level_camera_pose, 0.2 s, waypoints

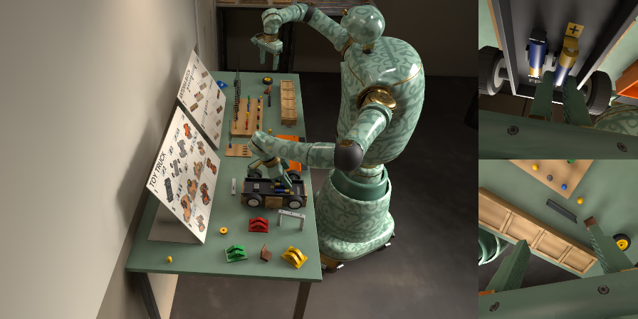R 137 795 1568, -1 100 1, -67 -1 74, 71. L 177 947 936, 51 86 -3, 6 0 100, 13. Base. Camera 1017, 0 66 75, 100 0 0
R534699642499600501433499574071 L544737484551586497506500600013 B500500500

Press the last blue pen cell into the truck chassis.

R534699642499600501434499575071 L544736484550587497507499600000
